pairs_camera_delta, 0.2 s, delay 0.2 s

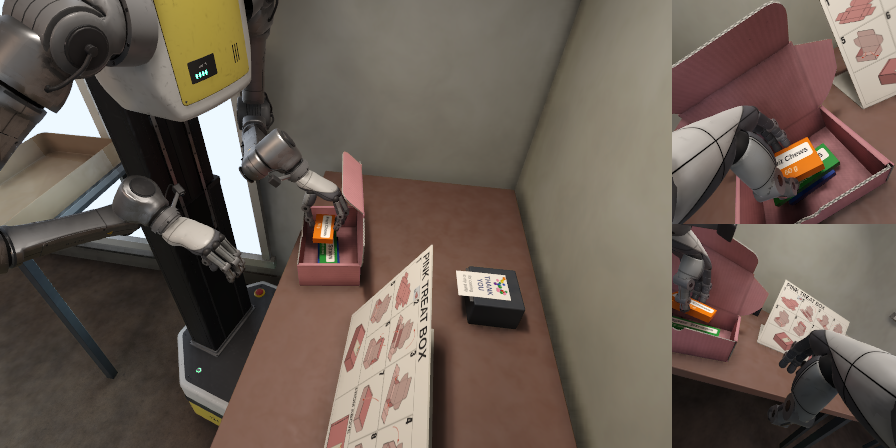R -249 97 867, 30 75 59, 85 7 -52, 60, tips 12 13 134, 25 89 136, 7 89 135, -11 89 132. L -29 0 1016, 2 83 55, -100 -2 7, 47, tips 13 -18 134, 25 -81 136, 7 -81 135, -11 -81 132. Base. Camera 1551, -1 -76 -65

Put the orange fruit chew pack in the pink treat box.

R: position x=+0 y=+0 z=+0 grip=-1 thumb thumb_x=+0 thumb_y=+0 thumb_z=+0 index index_x=+0 index_y=-1 index_z=+0 middle middle_x=+0 middle_y=-1 middle_z=+0 ring ring_x=+0 ring_y=-1 ring_z=+0 | L: position x=+5 y=+20 z=+18 grip=-15 thumb thumb_x=-2 thumb_y=-13 thumb_z=-2 index index_x=-1 index_y=+7 index_z=-1 middle middle_x=+0 middle_y=+4 middle_z=-1 ring ring_x=+0 ring_y=+2 ring_z=+0 | base forward=+0 left=+0 turn_left=+0.0
